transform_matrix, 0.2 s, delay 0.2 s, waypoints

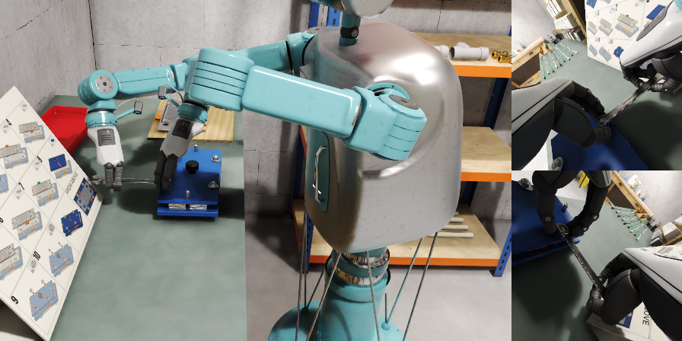R 601 15 41, 0 0 -100, -16 99 0, 0, tips 17 39 106, 19 51 107, 6 44 68. L 489 30 72, 20 -6 -98, -29 -96 0, 27, tips 15 -28 123, 24 -69 125, 6 -69 125. Base. Camera 466 1002 635, -15 -86 -49, -99 15 5
right matrix: -0.987 -0.158 0.003 0.601 -0.158 0.987 0.001 0.015 -0.003 0.000 -1.000 0.041; gripper: 0.000; thumb: 0.017 0.039 0.106; index: 0.019 0.051 0.107; middle: 0.006 0.044 0.068
left matrix: 0.936 -0.292 0.199 0.489 -0.286 -0.957 -0.058 0.030 0.207 -0.003 -0.978 0.072; gripper: 0.027; thumb: 0.015 -0.028 0.123; index: 0.024 -0.069 0.125; middle: 0.006 -0.069 0.125
base: 0.000 0.000 0.000

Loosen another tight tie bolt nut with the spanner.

right matrix: -0.987 -0.159 0.002 0.601 -0.159 0.987 0.001 0.014 -0.002 0.000 -1.000 0.041; thumb: 0.017 0.040 0.105; index: 0.019 0.049 0.106; middle: 0.007 0.044 0.067
left matrix: 0.936 -0.292 0.199 0.489 -0.286 -0.956 -0.058 0.030 0.207 -0.003 -0.978 0.072; gripper: 0.030; thumb: 0.015 -0.027 0.124; index: 0.023 -0.067 0.126; middle: 0.006 -0.067 0.125
